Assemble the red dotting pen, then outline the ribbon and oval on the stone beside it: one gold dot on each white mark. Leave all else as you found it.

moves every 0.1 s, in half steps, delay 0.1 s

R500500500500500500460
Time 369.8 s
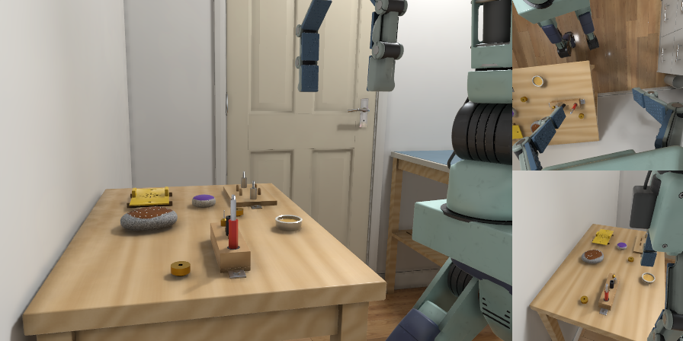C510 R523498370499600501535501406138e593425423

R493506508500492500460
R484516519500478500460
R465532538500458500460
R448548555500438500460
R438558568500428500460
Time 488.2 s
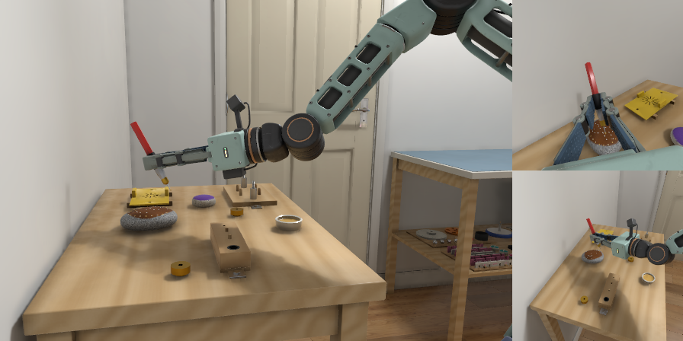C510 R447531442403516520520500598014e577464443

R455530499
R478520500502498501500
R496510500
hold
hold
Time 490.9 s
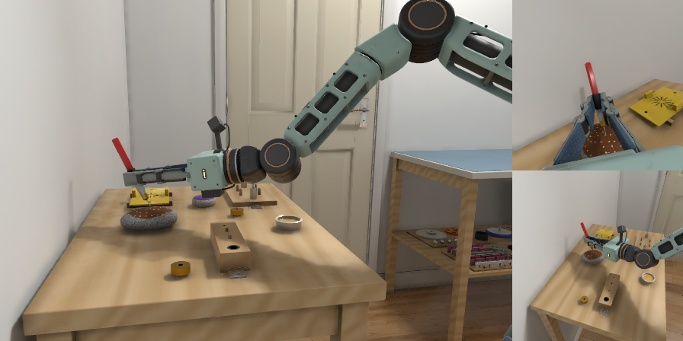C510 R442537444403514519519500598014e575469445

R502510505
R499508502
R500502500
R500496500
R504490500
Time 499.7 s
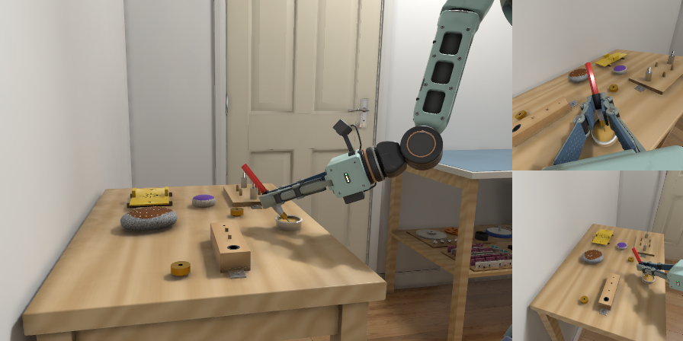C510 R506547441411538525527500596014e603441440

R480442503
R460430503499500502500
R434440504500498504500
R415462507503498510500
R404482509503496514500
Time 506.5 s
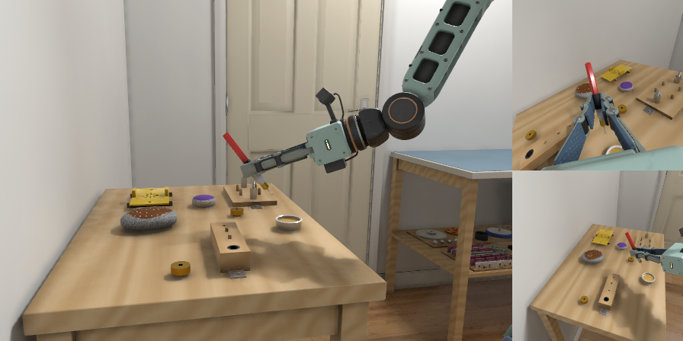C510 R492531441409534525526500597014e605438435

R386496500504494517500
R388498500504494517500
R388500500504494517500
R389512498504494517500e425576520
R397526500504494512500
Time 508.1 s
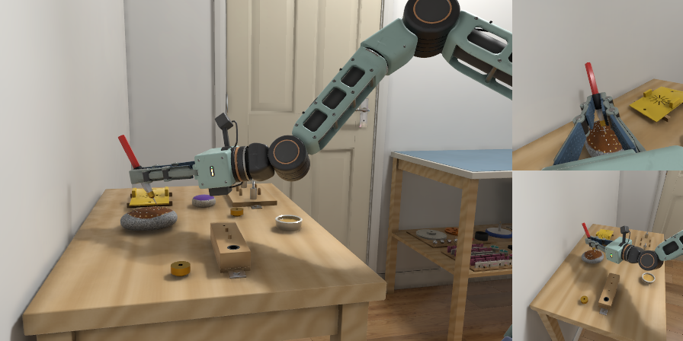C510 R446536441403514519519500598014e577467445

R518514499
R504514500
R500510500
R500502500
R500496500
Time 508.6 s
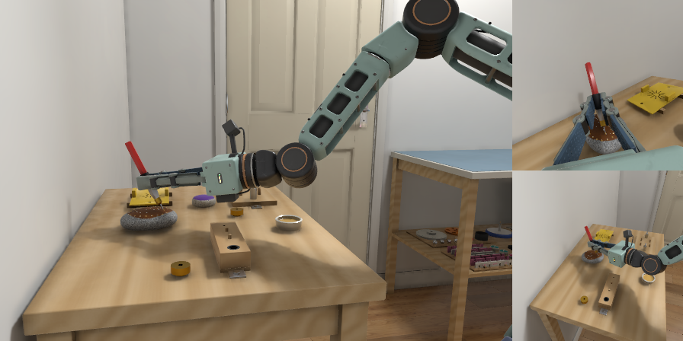C510 R449539441403514519519500598014e577467446

R498492499
R492490499
R484494498
R488504497
R496510499
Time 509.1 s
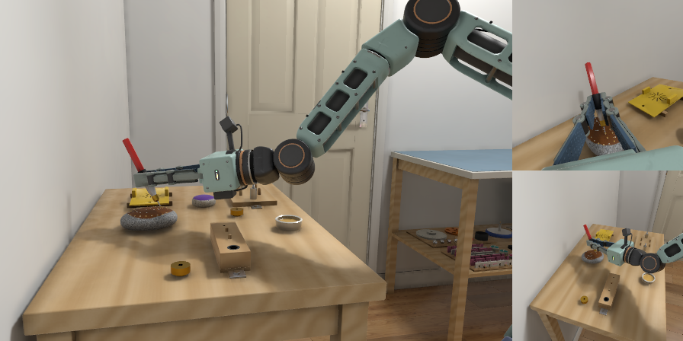C510 R447538441403514519519500598014e576468445

R499506502
hold
R500496500
R498492499
R490492498
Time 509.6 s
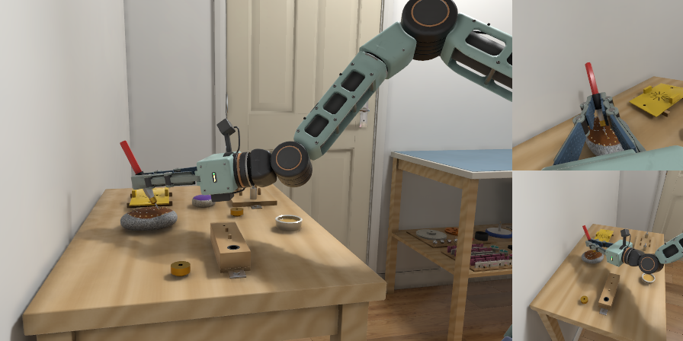C510 R446538441403514519519500598014e576468445

R484496498
R488504497
R496510499
hold
hold
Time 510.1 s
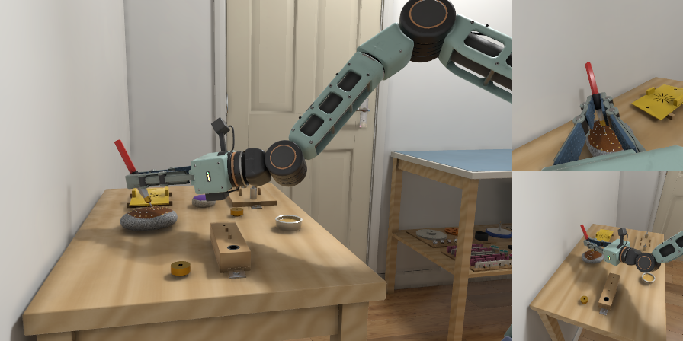C510 R444538440403514519519500598014e575469445

R500496500
R504488501
R523470501
R549458502500502496500
R578460503499504491500
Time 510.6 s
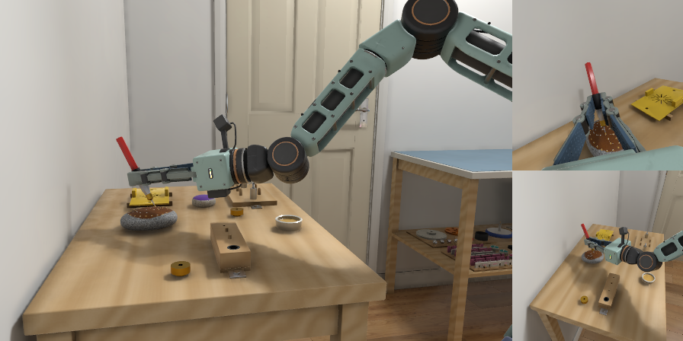C510 R448534440403514519519500598014e580463445

R601472502496504488500
R611488502496506488500e570422476
R611500502497506486500
R614504500495506485500
R615506503495506485500
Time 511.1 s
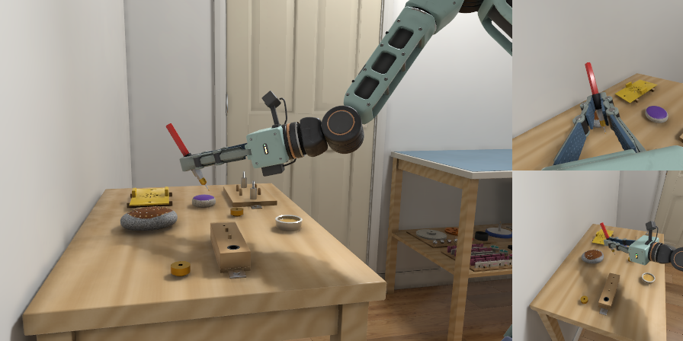C510 R475530441406526523523500597014e599443439

R614510500498506484500
R608522500497506486500
R591548500497504490500
R566570501
R536572502499500497500
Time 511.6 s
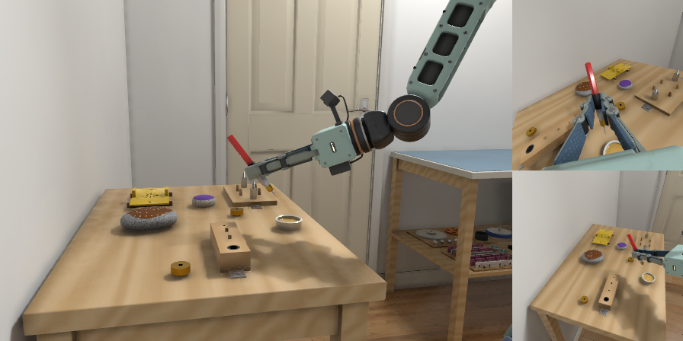C510 R502535441410536525527500596014e610435433

R513552501
R503528499
R500506500
R500482500
R496462500
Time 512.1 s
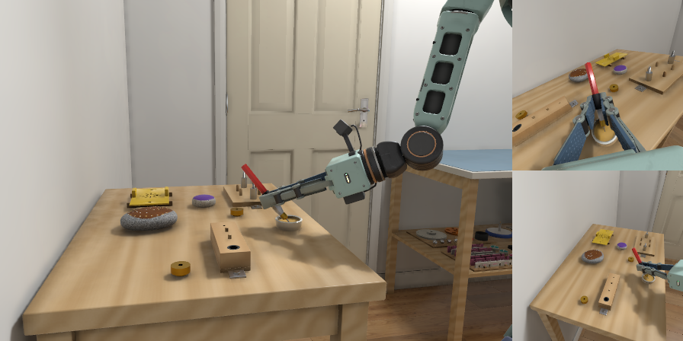C510 R506547441411537525527500596014e603441441

R478442500
R457430500
R432442497502500505500
R412462495503498510500
R403484495504496512500
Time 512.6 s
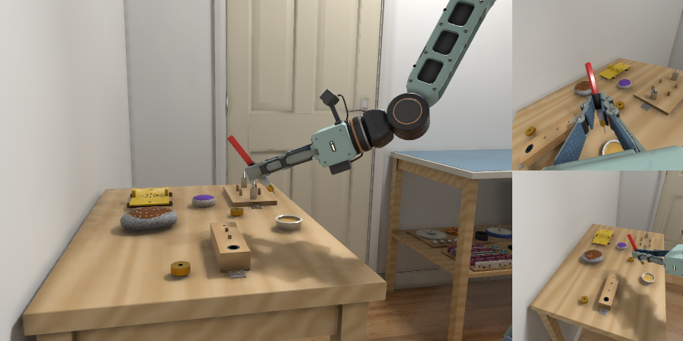C510 R495531440410535525527500596014e607436433

R401494495503494514500
R399498494502494516500
R396498495505494515500
R401500495505494515500
R401502495503494514500
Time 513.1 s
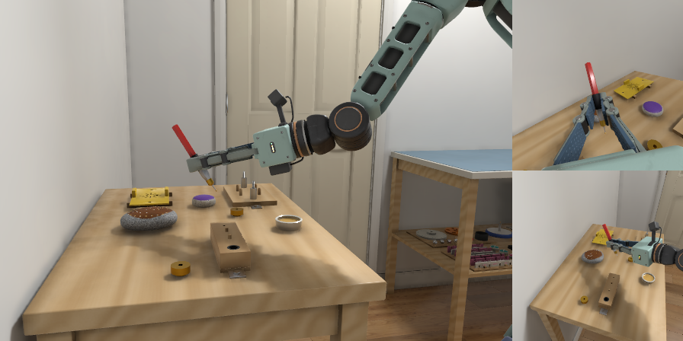C510 R470529439406524523523500597014e593447440

R403516495502494512500
R412528495503496510500
R433532495
R460528497501498503500
R483516500
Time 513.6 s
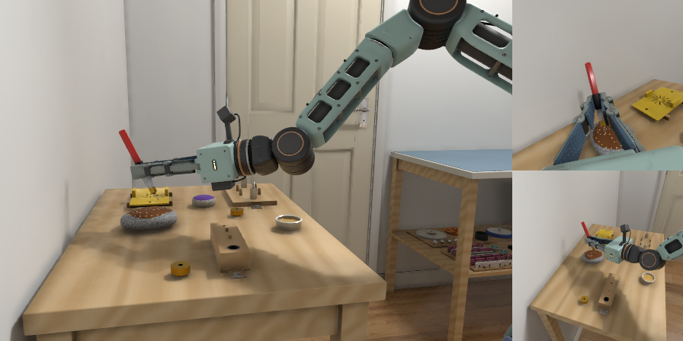C510 R445534438403515520520500598014e576467443

hold
hold
hold
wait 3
R499506497
R497512497
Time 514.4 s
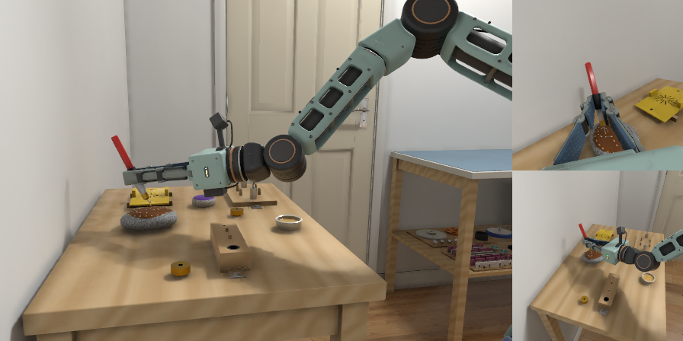C510 R444536438403515519519500598014e575468444

R497514497
R500512500
hold
hold
R500496500
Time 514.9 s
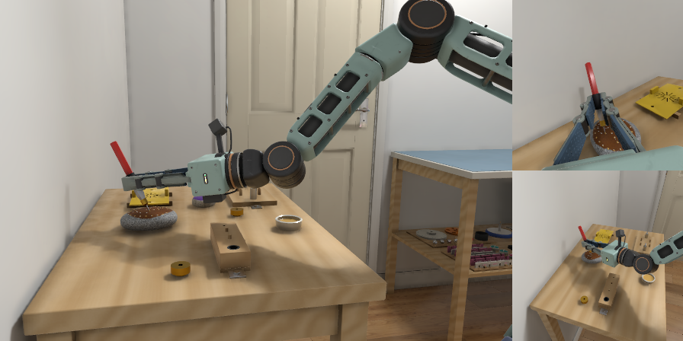C510 R443538437403514519519500598014e574470444

R500492500
R497492492
R493498486
R494506489
R497510497
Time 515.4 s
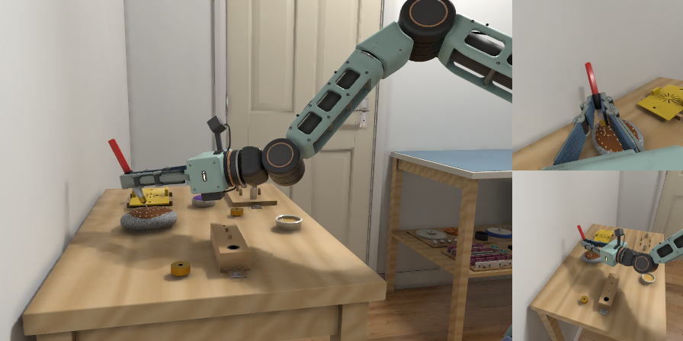C510 R442538436403515519519500598014e573469442

R499508502499500502500
R500502500
R500496500
R498492499
R493492497
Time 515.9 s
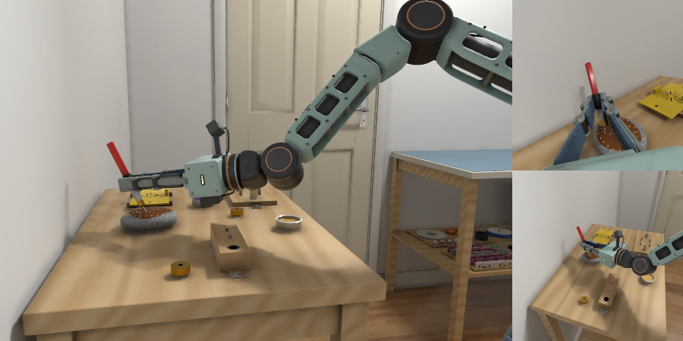C510 R442538436403514519519500598014e573470443

R488498493
R490506492
R497510497
R500508500
R499502502
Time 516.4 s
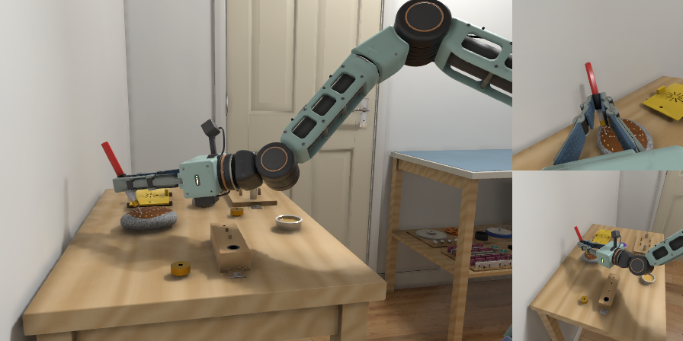C510 R440539434403514519519500598014e571472442

R499496502e501492492
R504488501e506484491
R521472502501500498500e519468497
R542460504499502497500
R567458505498502495500
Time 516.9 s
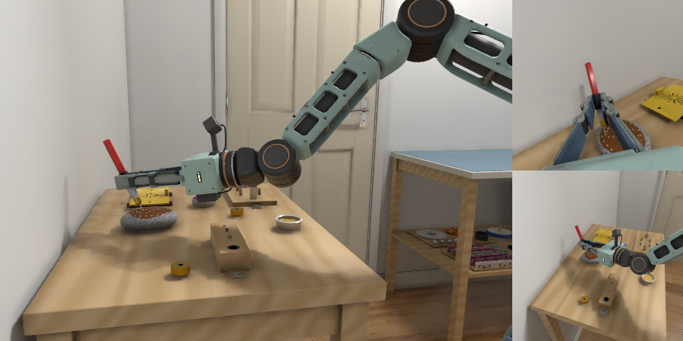C510 R442536435403515519519500598014e573468441

R588468507499504491500
R601482512498504488500
R603496511496506488500
R603504511496506488500
R603504511497506486500
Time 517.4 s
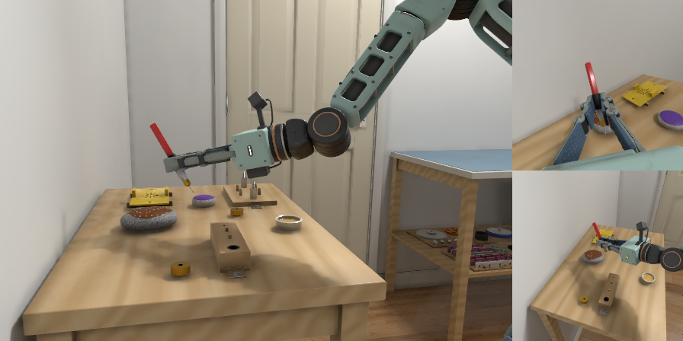C510 R466529437405523522522501597014e590449440

R605504512497506486500
R605504512496504488500
R602514513496504488500
R597526511498504488500
R577552507499504493500
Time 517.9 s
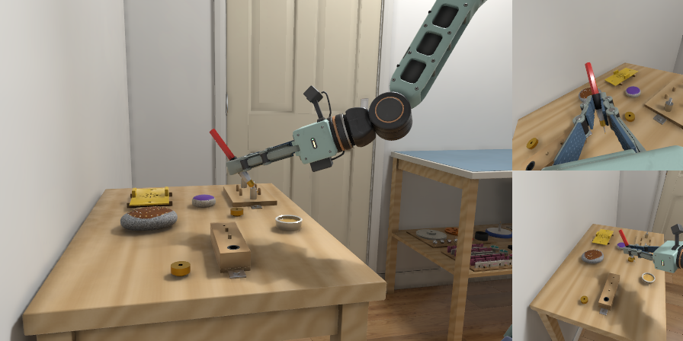C510 R496532440410535525527500596014e610435433

R557570503
R527566502
R509548499
R502524501501500498500
R501504498
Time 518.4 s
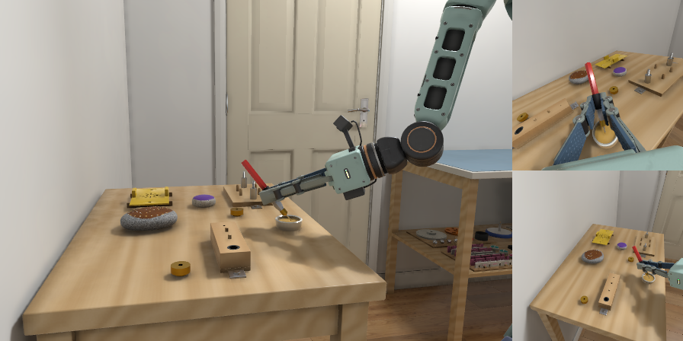C510 R506547441411537526528500596014e603442441

R498480499
R492458499
R473438498
R449428497499500502500
R422444495500498506500
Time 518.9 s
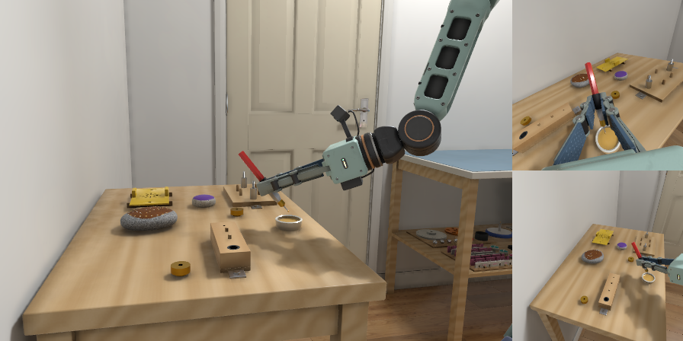C510 R502537441411538526528500596014e610435433

R402468493503496510500
R391490493504494512500
R392496491503494514500
R392498491505496515500
R392500491505496515500
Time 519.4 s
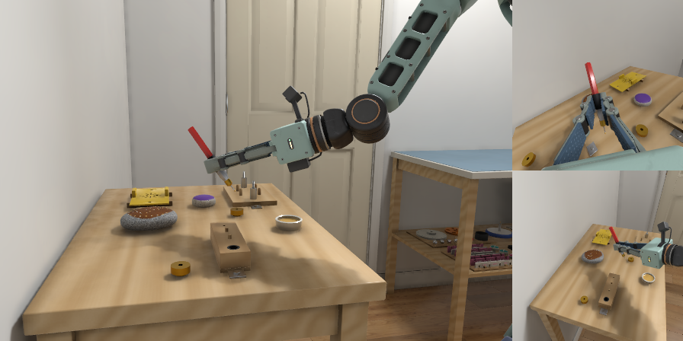C510 R478530439407529523524501597014e598442438

R392500491503494514500
R392502491503494514500
R394514490504494512500
R400526490503496510500
R427532494501498507500
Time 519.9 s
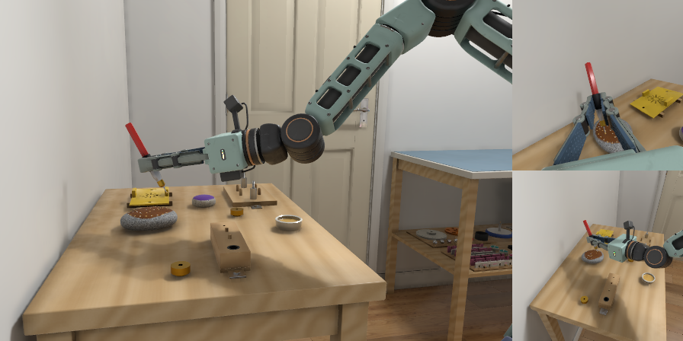C510 R448530436404517520521500598014e580460442

R454532497e462548493
R479518498e481524494
R494508500e494508498
Re500502500
hold
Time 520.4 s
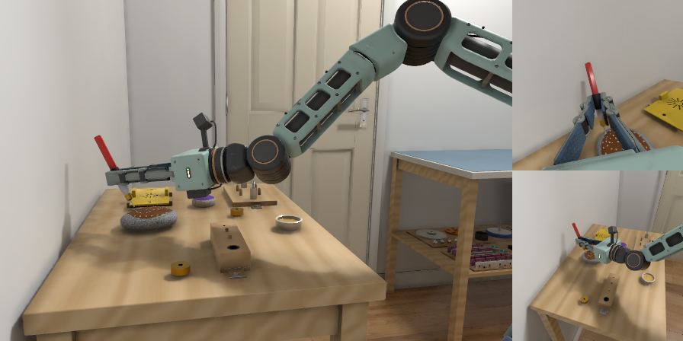C510 R437536436403514520520500598014e571471441

hold
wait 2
R504508495
R509514493
R507516494
R501512498
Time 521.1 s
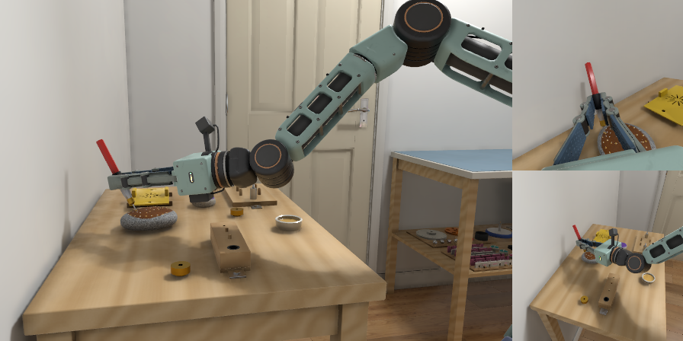C510 R438538435403514520520500598014e571472441

R500508500
R500502500
R500496500
R502492501
R504490506
